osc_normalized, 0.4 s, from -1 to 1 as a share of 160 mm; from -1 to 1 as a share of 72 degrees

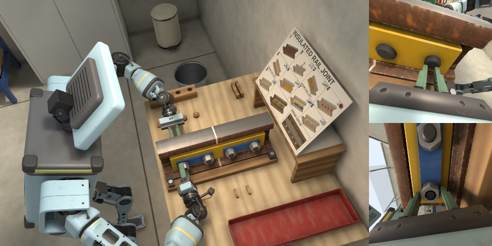R 457 -73 102, -2 100 0, 21 1 -98, 49. L 457 75 97, 2 -90 -43, -100 -3 1, 16. Base. Camera 458 -765 1316, 4 61 -79, 97 -21 -12

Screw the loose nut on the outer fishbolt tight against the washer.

[0.009, -0.005, -0.016, 0.006, -0.659, -0.002, 0.10, 0.000, 0.000, 0.000, 0.000, 0.000, 0.000, 0.70, 0.000, 0.000, 0.000]
